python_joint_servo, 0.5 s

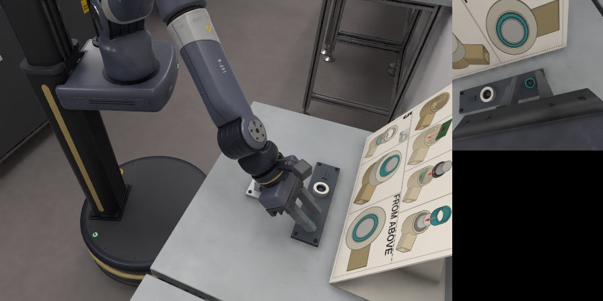R joints 51 59 74 -111 -22 -91, 532 -460 42, 64 -24 -73, -35 -94 0, 33. Torso joints 546. Camera 392 -854 633, -5 69 -72, 100 6 -1
arm.servo_j([0.892, 1.028, 1.288, -1.940, -0.386, -1.581])
arm.gripper.move(0.033)
torso.move(0.546)

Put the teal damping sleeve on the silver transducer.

arm.servo_j([0.890, 1.059, 1.282, -1.880, -0.377, -1.643])
